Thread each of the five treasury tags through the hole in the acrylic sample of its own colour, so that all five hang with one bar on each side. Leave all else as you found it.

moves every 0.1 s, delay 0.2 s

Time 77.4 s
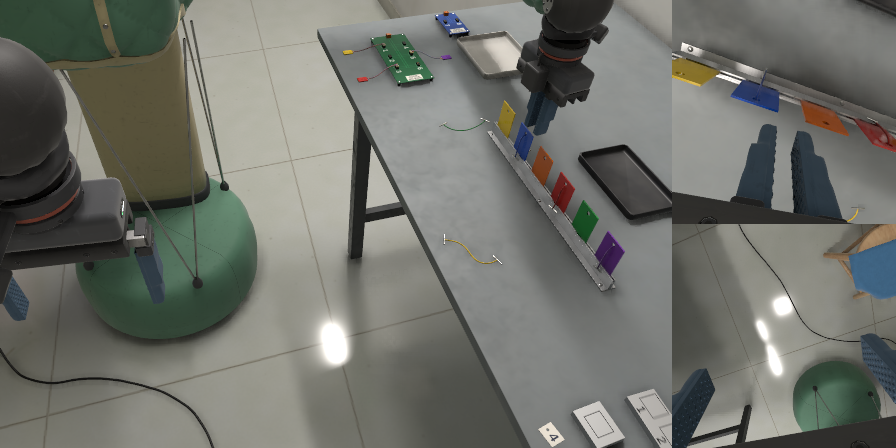C548 R441612323500600500401500484110e325580371 L577647432501600500540499408013e564619556

L460501464499493500500
L460504464499493501500e508424455
L461509465499493501500
L463517467499493501500
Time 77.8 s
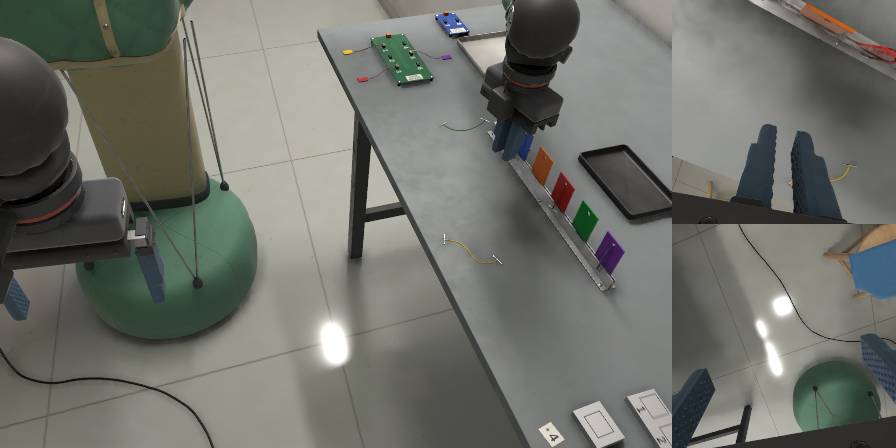C548 R441612323500600500401500484110e325580371 L558648414501600500551500414013e570589539

L466524468499493500500
L471530473499494500500
L476534479499496501500
L483529486499498501500
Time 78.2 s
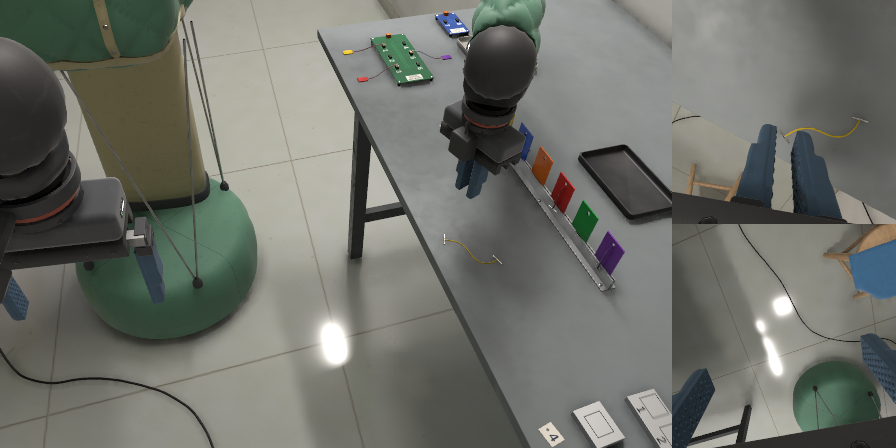C548 R441612323500600500401500484110e325580371 L546655402501600500558500419013e569571523

L489521492
R499498502 L494510497
hold
hold
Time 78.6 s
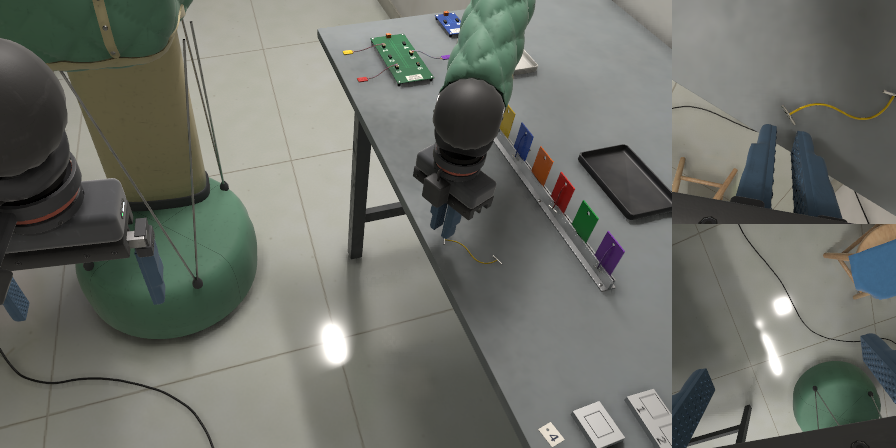C548 R441612323500600500401500484110e325580371 L538667395500600500562500421013e567563509

hold
L500498501500498500500
L500498500500491500500
L501497500500483500500e498499489
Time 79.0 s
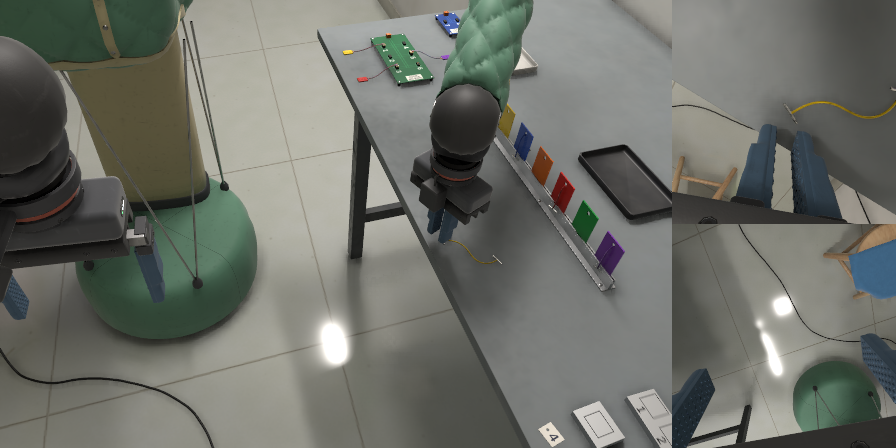C548 R441612323500600500401500484110e325580371 L538668394500600500562500421013e567563508

L502496498500475500500
L503497497500469500500
L503498496500467500500
L502498497500467500500
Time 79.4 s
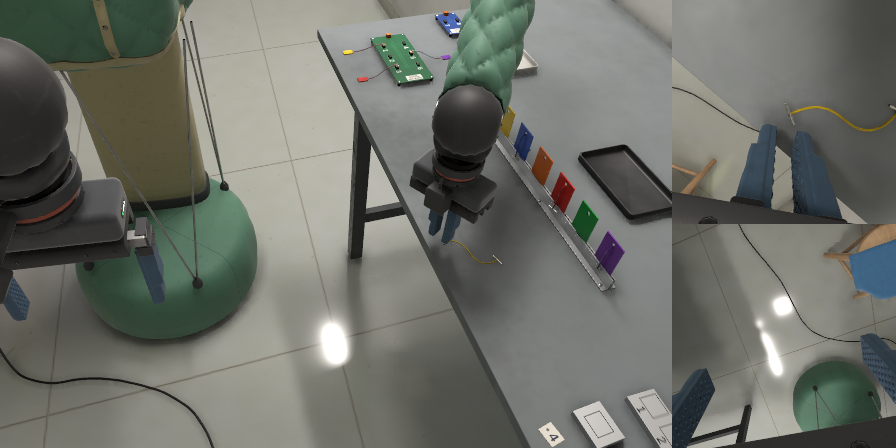C548 R441612323500600500401500484110e325580371 L539668393500600500581500442013e567562507

L502498498500474500500
L501499499500483500500
Le498501488
L499499501500497500500
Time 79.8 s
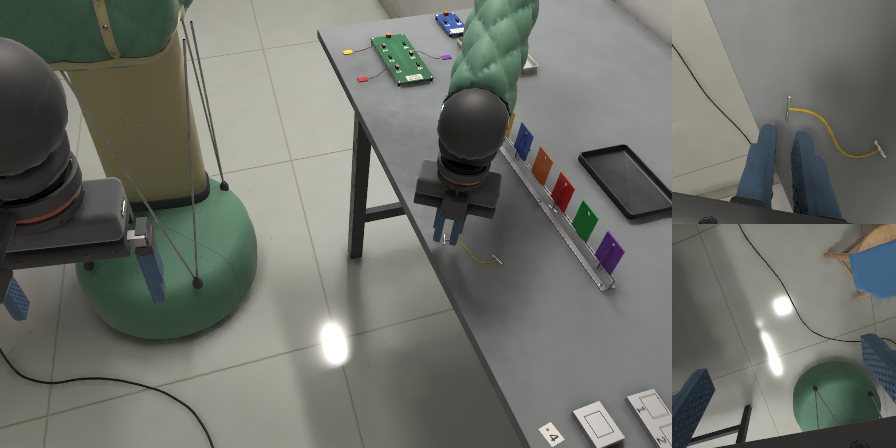C548 R441612323500600500401500484110e325580371 L540668392500600500597500477013e566561506

hold
L499497501
hold
hold
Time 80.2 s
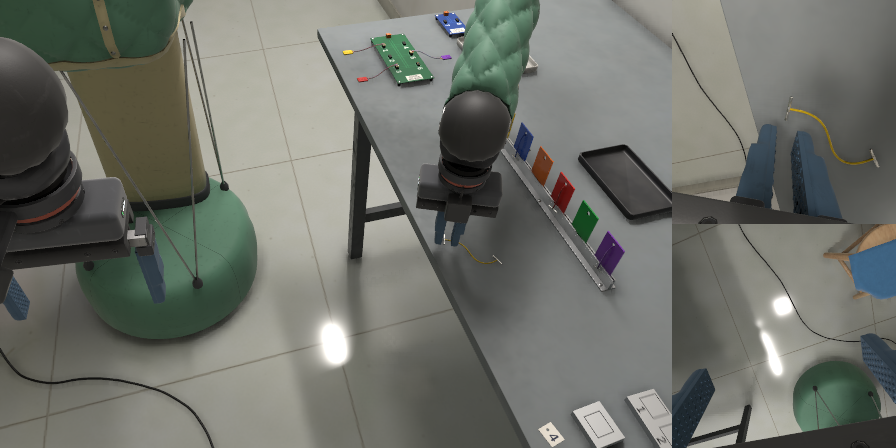C548 R441612323500600500401500484110e325580371 L540669392500600500599500485013e566561505

hold
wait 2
L499503502
L499508503500499499500
L499510502
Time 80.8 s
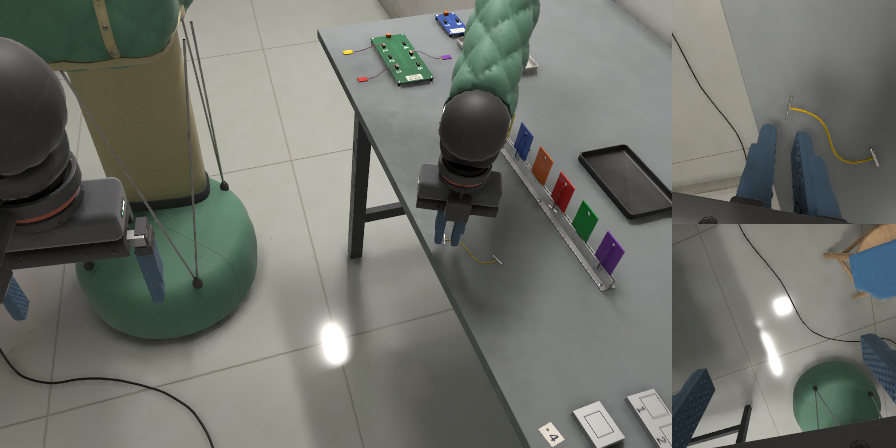C548 R441612323500600500401500484110e325580371 L540669392500600500599500484013e566561505

L499509501
L499505501
hold
hold
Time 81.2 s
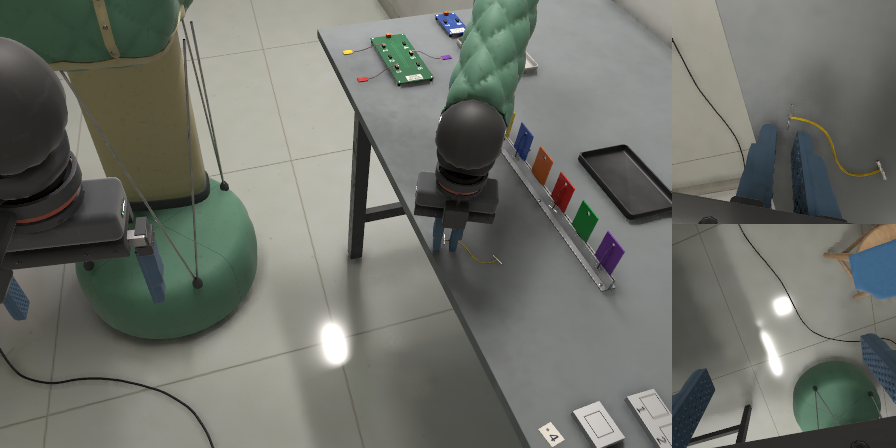C548 R441612323500600500401500484110e325580371 L540673392500600500599500485013e566561503

L499498502500500500487
hold
hold
hold
hold
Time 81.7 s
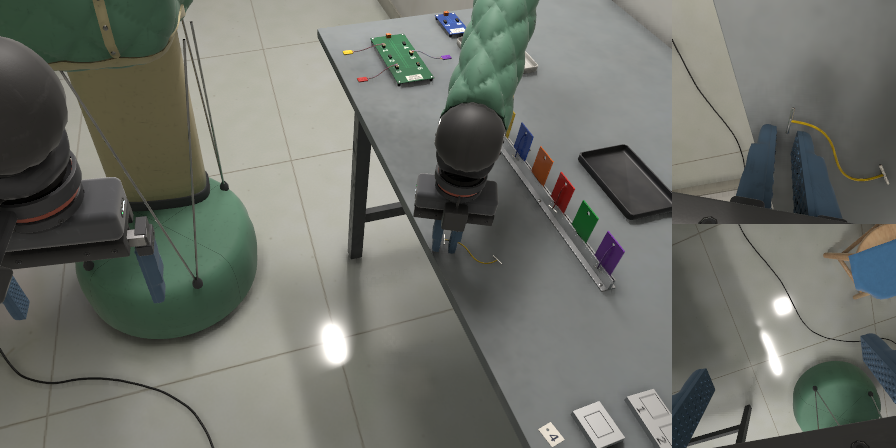C548 R441612323500600500401500484110e325580371 L540674392500600500599500485013e566562504

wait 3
L501492503
L502485506500502500500
L504473512500508500500
L506464519500514500500
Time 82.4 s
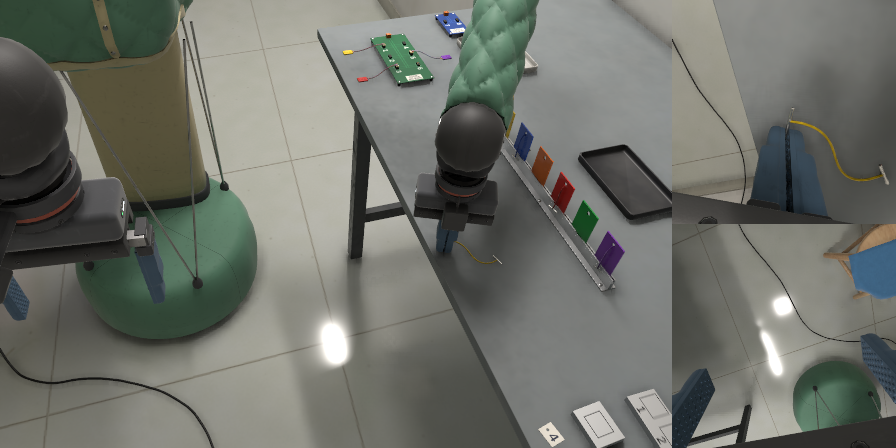C548 R441612323500600500401500484110e325580371 L541672393500600500599500485001e566562506

L509458527500521500500
L512460533500524500500
L514468537500524500500
L515477539501524500500
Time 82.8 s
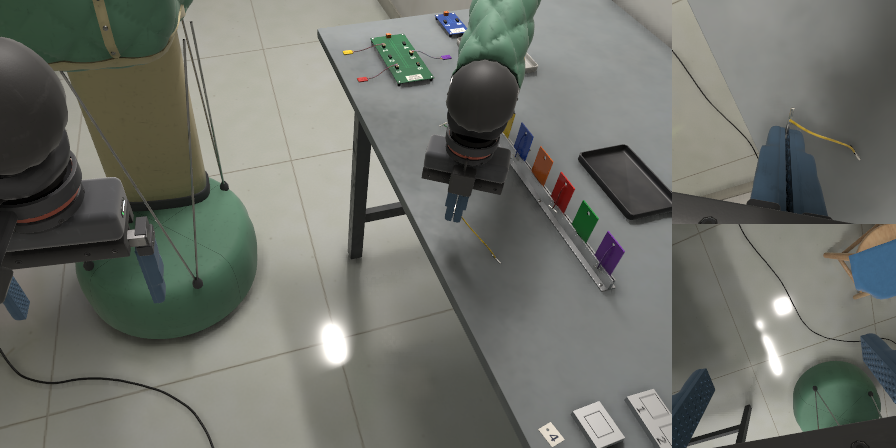C548 R441612323500600500401500484110e325580371 L543660399500600500594500467001e568566519

L515485540501523500500
L516491541501522499500e496560536
L516495543501522499500e492549534
L519496548501525499500e488546537
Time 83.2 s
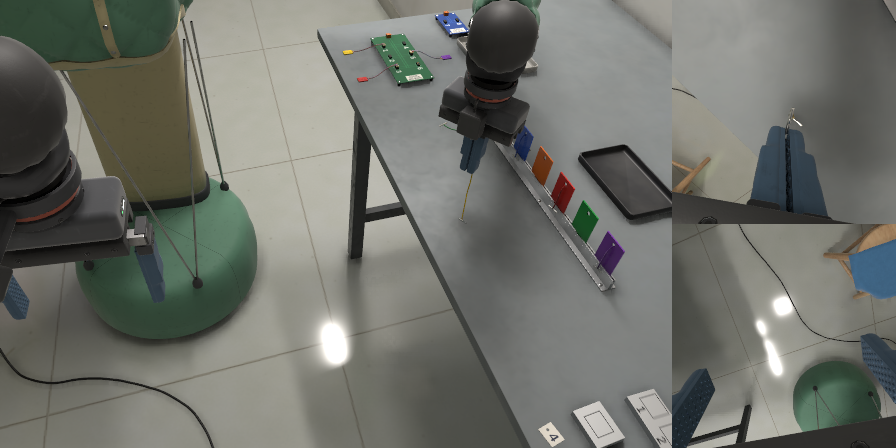C548 R441612323500600500401500484110e325580371 L549649414500600499578500437001e570593540

L520498553501527499500e484551540
L521499552501526499500e482545537
R499498501 L520499550501522500500e482534534
L518499544501516500500e485516533
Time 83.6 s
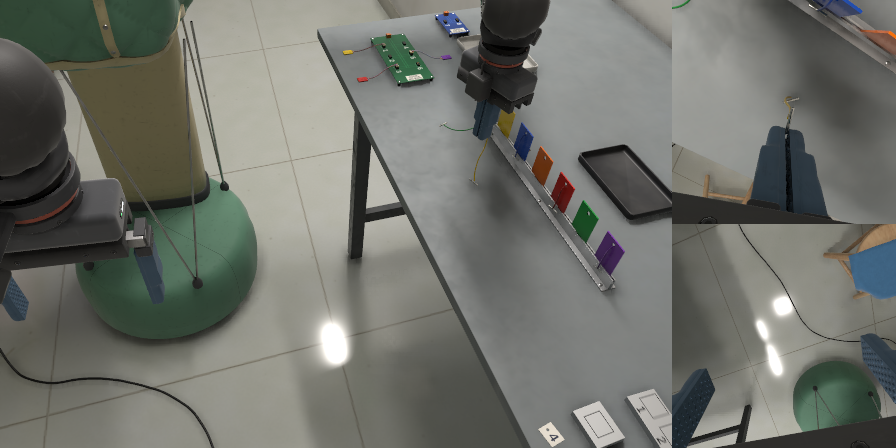C548 R441612323500600500401500484110e325580371 L557648433500600499552499414001e564618557

L514501537501510499500e488507529
L508509525501505499500e492504518
L504516514e495504510
L502517505
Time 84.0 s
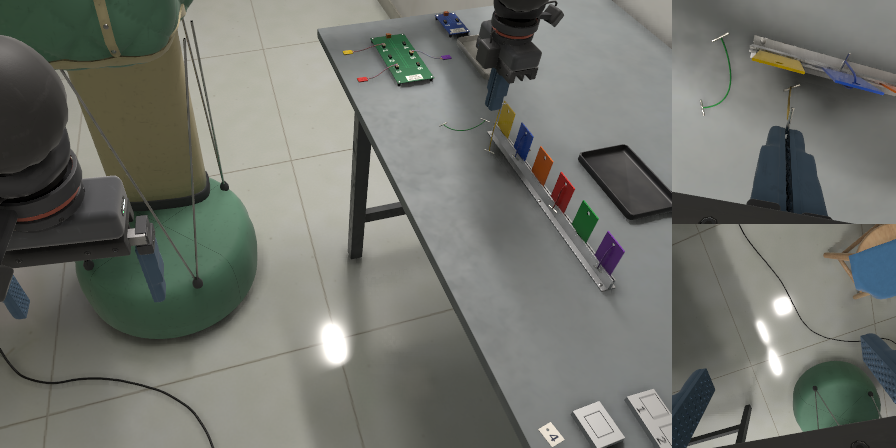C548 R441612323500600500401500484110e325580371 L565649451500600499529499404001e556629573

L500513502
L499507501
hold
L499498501
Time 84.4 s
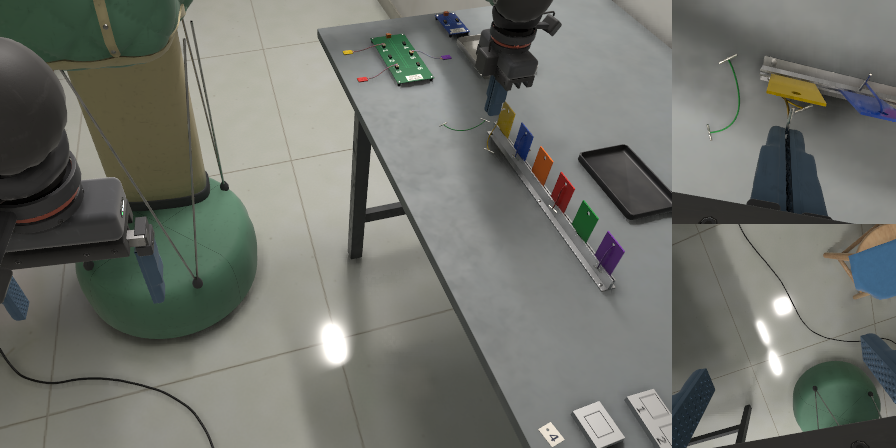C548 R441612323500600500401500484110e326580371 L566656455500600500528500404001e554632577

hold
R499499501
hold
L499499500
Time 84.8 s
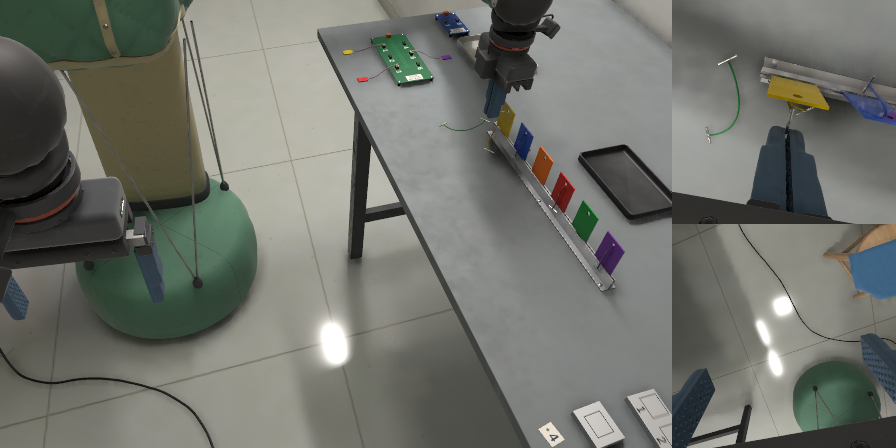C548 R441612323500600500401500484110e325580371 L566657455500600500528500404001e554632577

hold
hold
L499498501500500500508
L501498501
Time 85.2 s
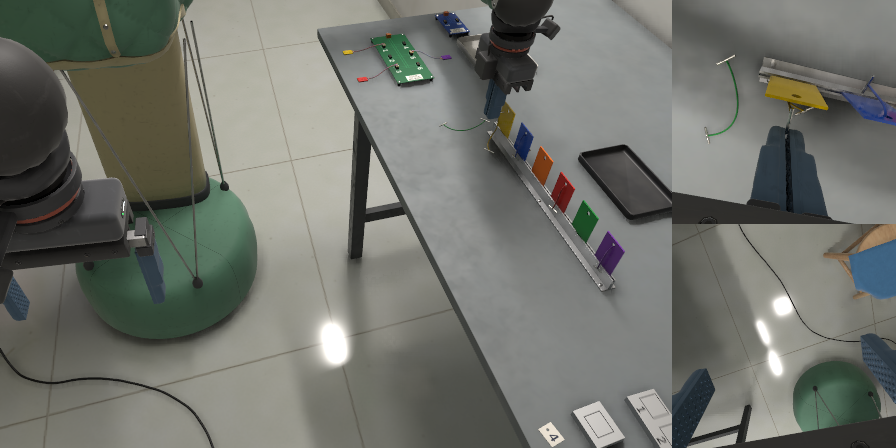C548 R441612323500600500401500484110e326580371 L566657454500600500528500404001e554632577

L503498502
L504497502
L504496503
L503495502499500500508
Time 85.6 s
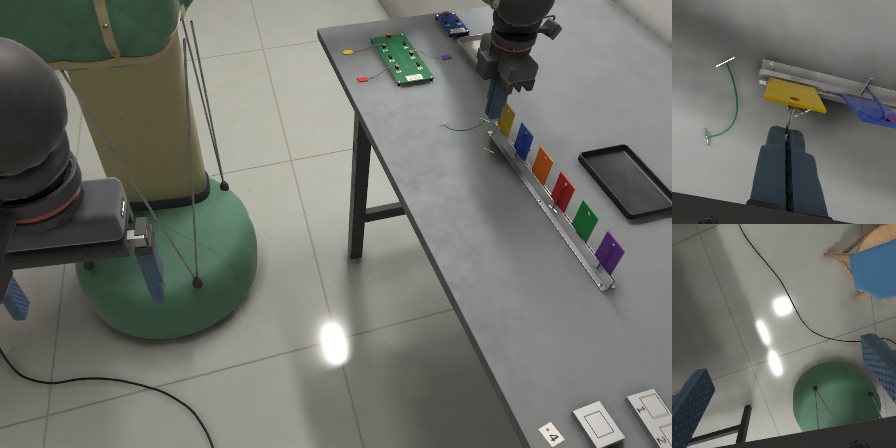C548 R441612323500600500401500484110e326580371 L567657455500600500528500404002e554632577

L502495502
L502495502500500500500
L503496502
L503498502
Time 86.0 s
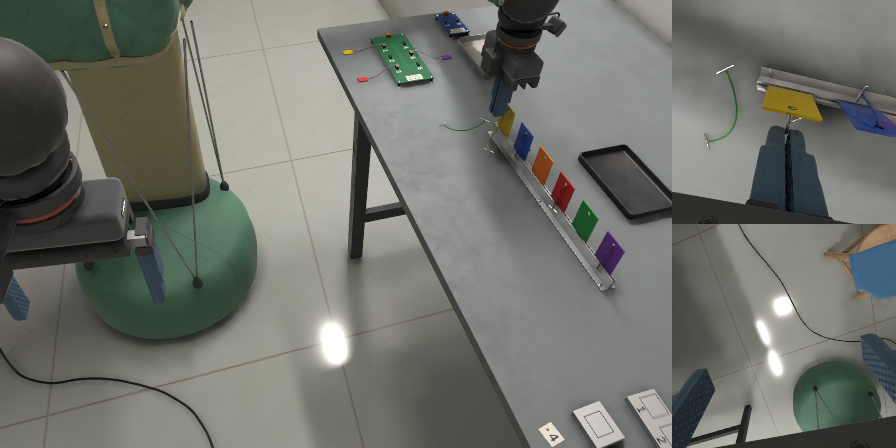C548 R441612323500600500401500484110e326580371 L569656455500600499528500404002e553632577

L503500502
L503501502
L503501502
L502500501
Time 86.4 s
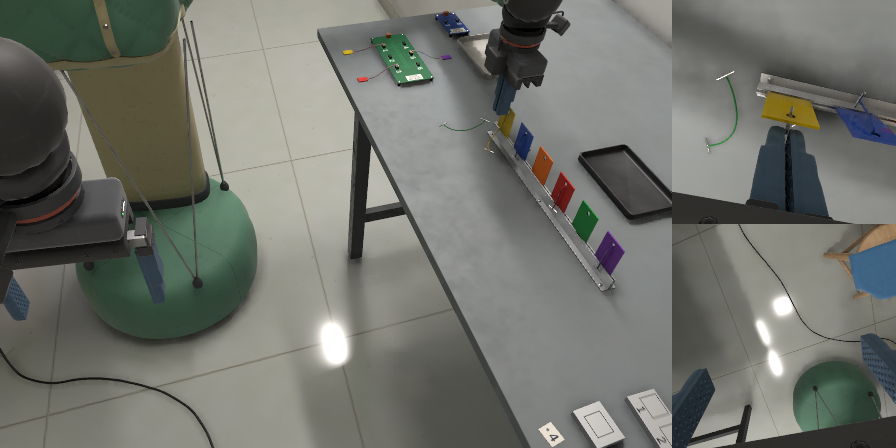C548 R441612323500600500401500484110e326580371 L570656456500600500528500404002e553632577

hold
L499498501
hold
hold
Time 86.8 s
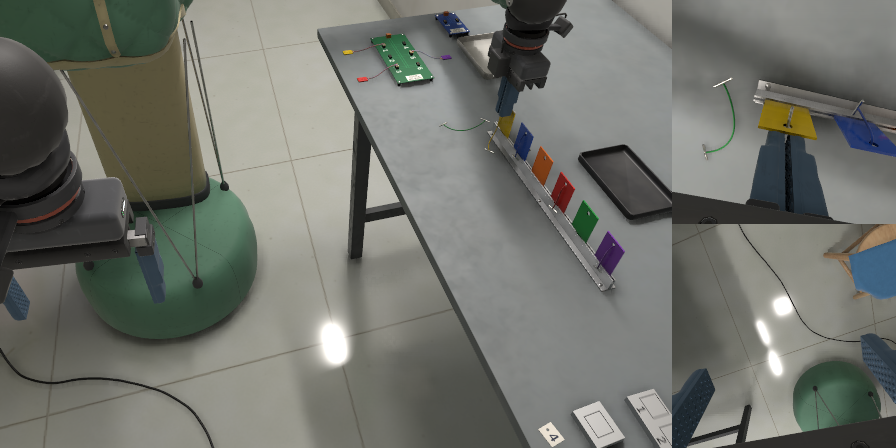C548 R441612323500600500401500484110e326580371 L572657456500600500528500404002e553632577

hold
L499498501500500500516
hold
hold
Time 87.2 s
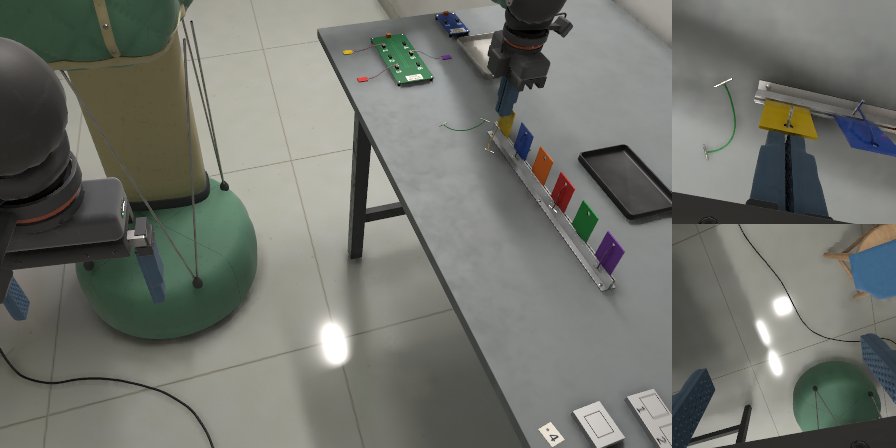C548 R441612323500600500401500484110e326580371 L572657456500600500528500404002e553633577

hold
L499496500
L498489500
L497481500
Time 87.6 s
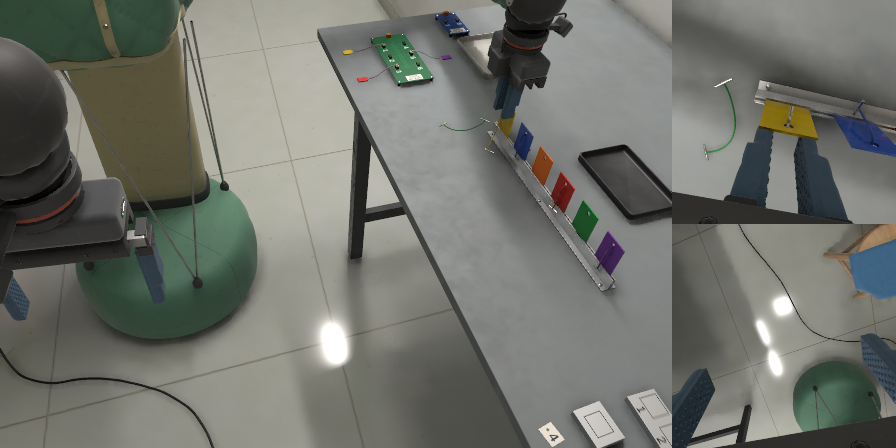C548 R441612323500600500401500484110e326580371 L572657456500600500528500404018e553633577

L501476502
L506476503
L515487506e504492497
L520502507
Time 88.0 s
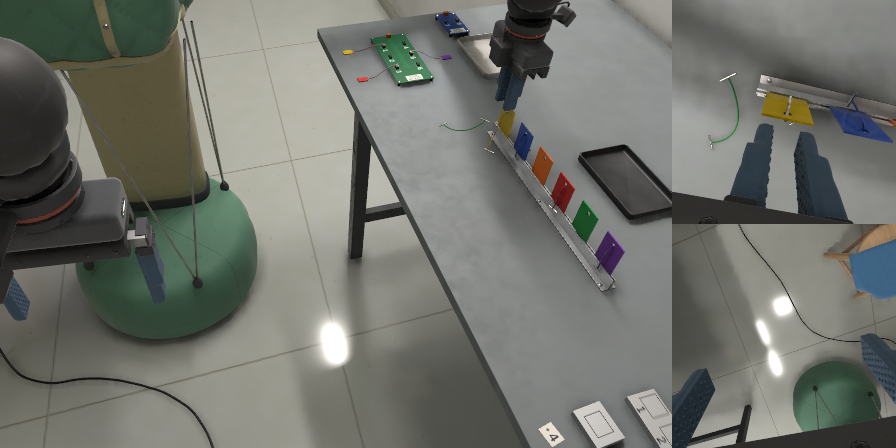C548 R441612323500600500401500484110e326580371 L572649456500600500528500404018e554631576

L514518506
L503527502
L498527500
R498498501 L497520500
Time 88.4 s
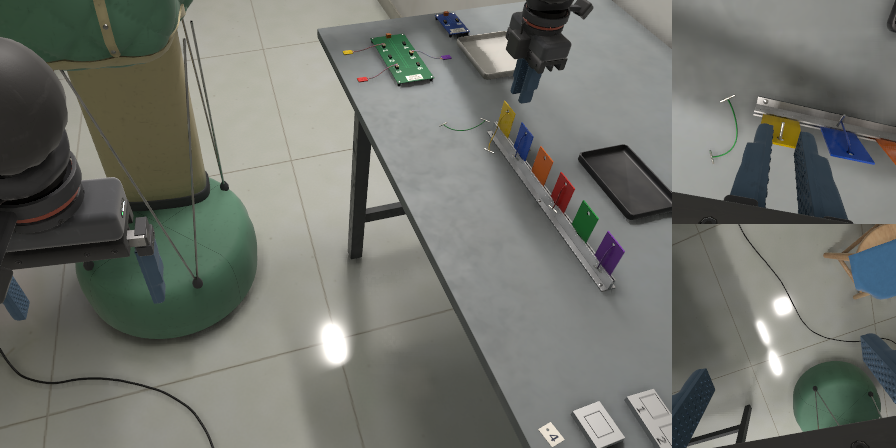C548 R441612323500600500401500484110e326580371 L578653458500600500528500404018e553632578

L497510501
hold
hold
hold
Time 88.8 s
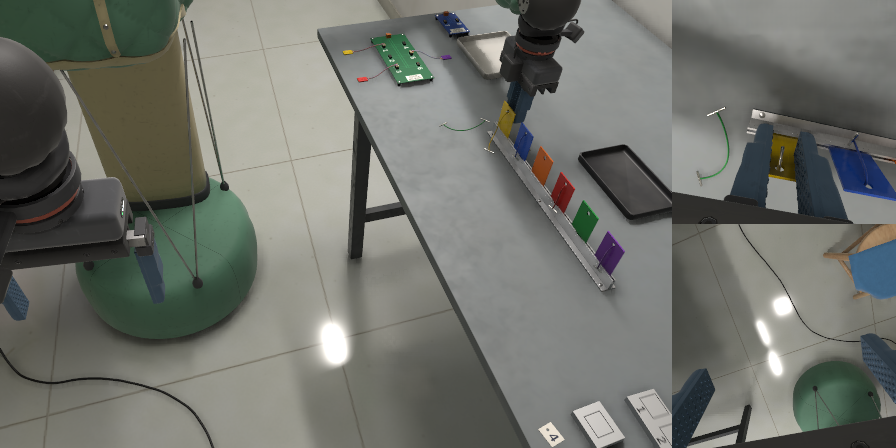C548 R441612323500600500401500484110e325580371 L578660458500600500528500404018e552634579

L499498500500500500482
hold
hold
L499498501
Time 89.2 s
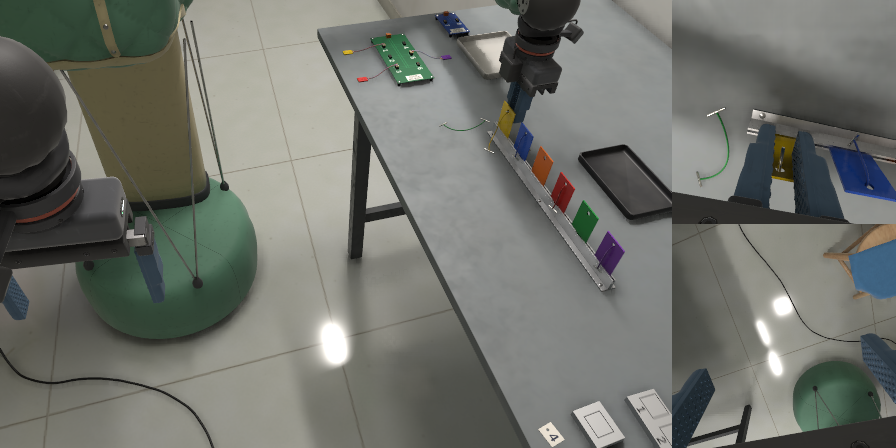C548 R441612323500600500401500484110e325580371 L578660458500600500528500404002e552633578

L500498501
L502498502
L505499503
L510502504
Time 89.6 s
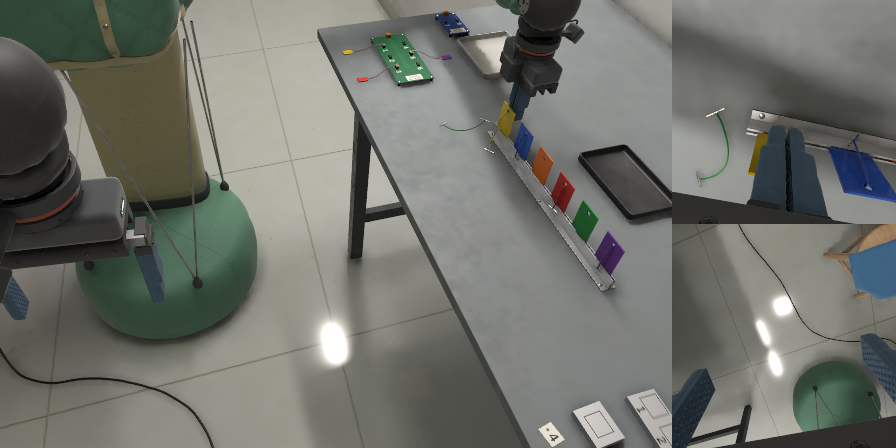C548 R441612323500600500401500484110e325580371 L578660458500600500528500404001e552633579

L513505505
L514509505
L511512504
L507509503e502496499
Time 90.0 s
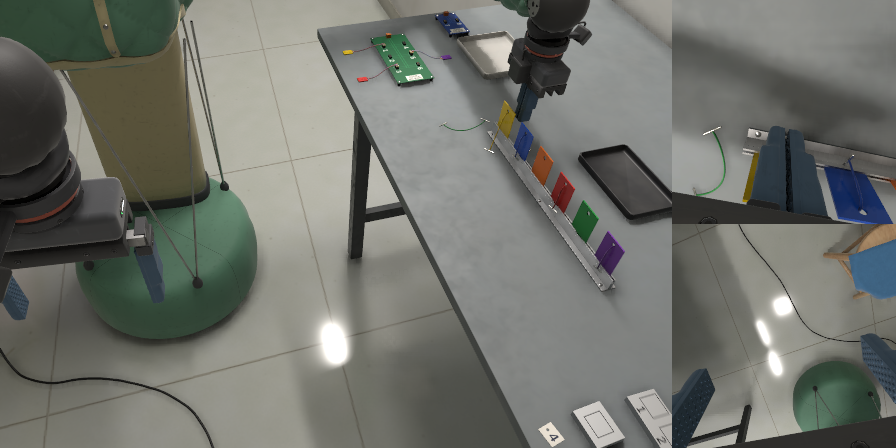C548 R441612323500600500401500484110e325580371 L583662459500600500528500404001e552634579

L504505502e503495498
Le503496497
hold
hold
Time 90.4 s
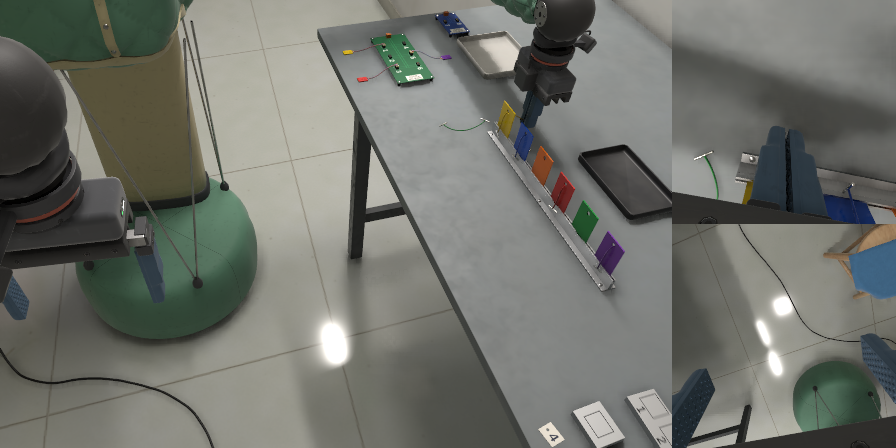C548 R441612323500600500401500484110e325580371 L586667460500600500528500404001e551634580

hold
L499498501
hold
hold
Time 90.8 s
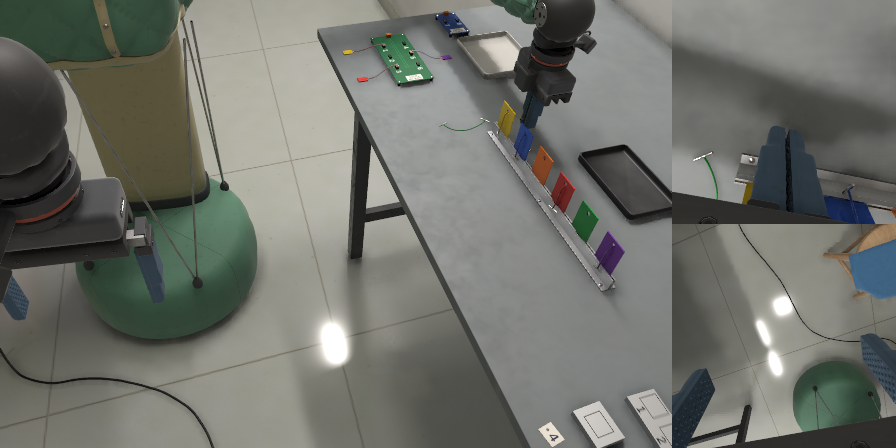C548 R441612323500600500401500484110e325580371 L586666460500600500528500404001e551634580

hold
hold
hold
hold
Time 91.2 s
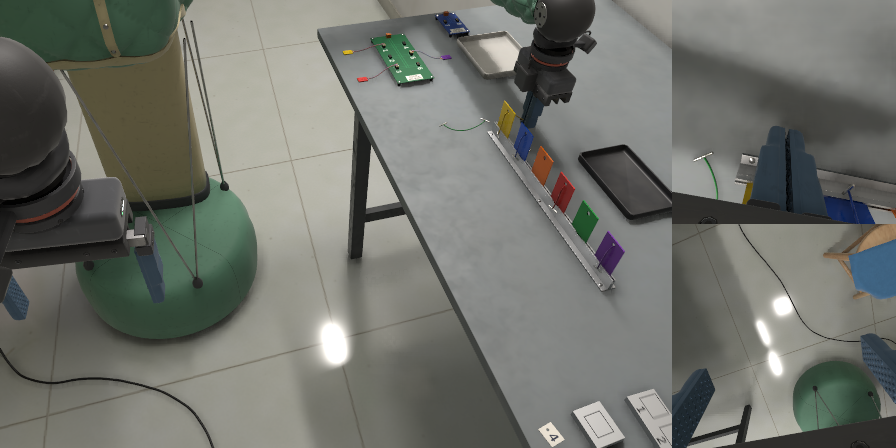C548 R441612323500600500401500484110e325580371 L586666460500600500528500404001e551634580

L499498501500500500512
hold
hold
hold
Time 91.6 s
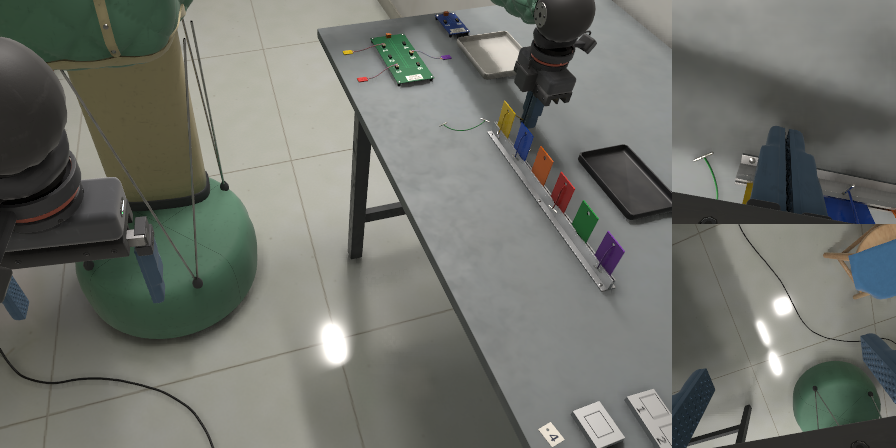C548 R441612323500600500401500484110e325580371 L586666460500600500528500404001e551634580

hold
hold
hold
hold
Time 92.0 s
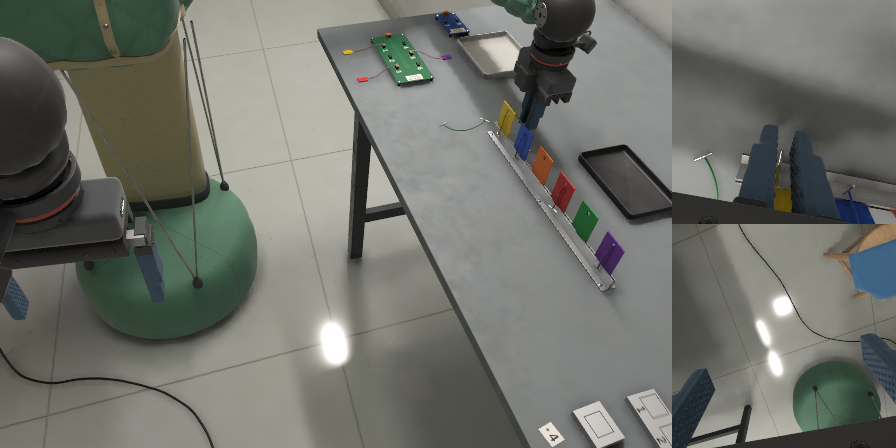C548 R441612323500600500401500484110e325580371 L586666460500600500528500404013e551634580

L499497501
L498492501499499499500
L496484500499497499500
L491471501500495500500
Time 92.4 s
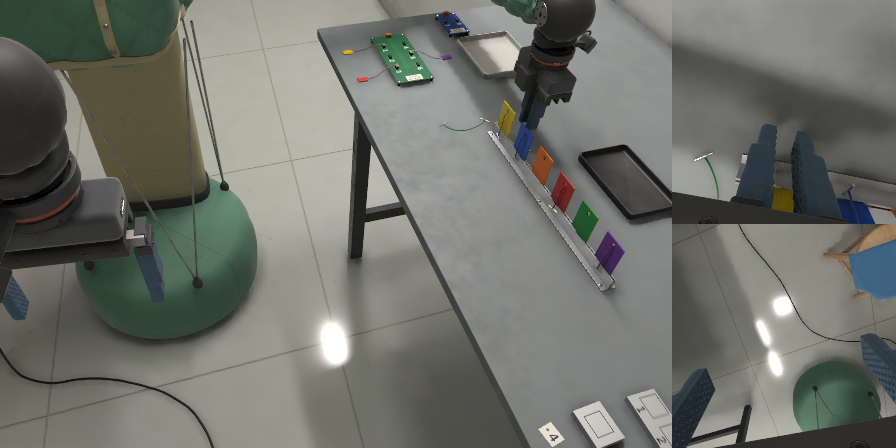C548 R441612323500600500401500484110e325580371 L586666460500600500528500404013e551634580

L485459502500493500500
L473458504500492500500e505492495
L462467506500491500500e505482502
L452484508500491501500e501486508
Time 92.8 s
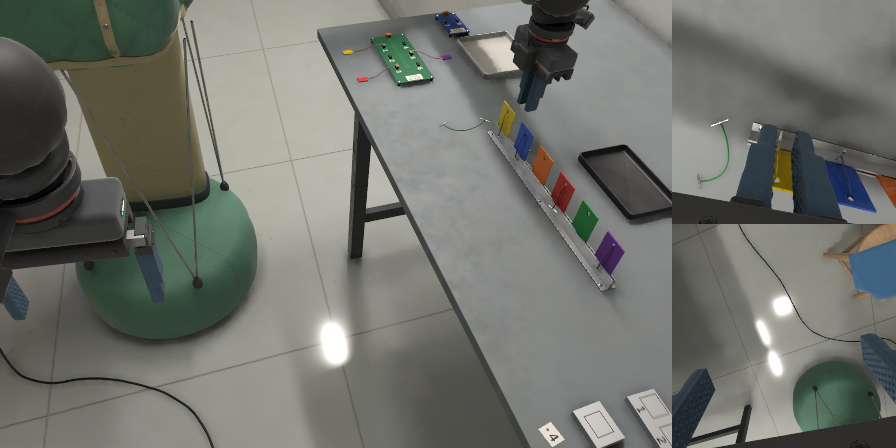C548 R441612323500600500401500484110e325580371 L580652461501600499537499407013e552633579

L446498510500491501500e496499509
L448514510500491501500e492509509
L451527509501491501500e491510510
L462537507500492501500e491508510
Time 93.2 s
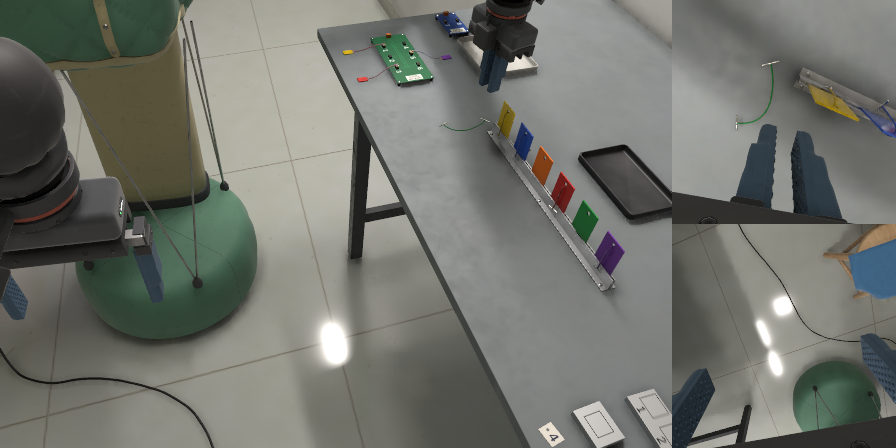C548 R441612323500600500401500484110e325580371 L562649464501600499548499412013e551632583

L471540505500493500500
L482533503500495500500
R499498501 L490522502
L495510501
